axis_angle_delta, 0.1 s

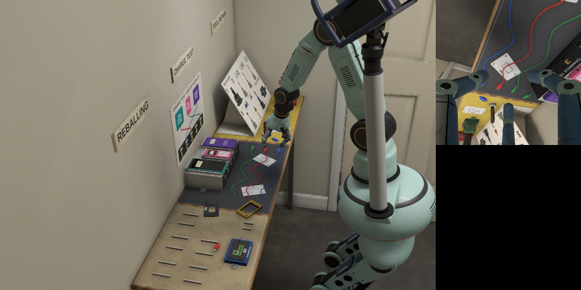R 378 -114 909, 28 -10 -96, 95 16 26, 67, tips 0 -41 147, 35 21 146, -36 21 147. Base. Camera -209 1445 1958, 40 -74 -54, -90 -44 -6

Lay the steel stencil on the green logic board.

position: 0.9 -5.8 -0.5; rotation: -0.44 0.89 -0.12 4.1; thumb: 0.0 0.0 0.0; index: 0.0 0.0 0.0; middle: 0.0 0.0 0.0
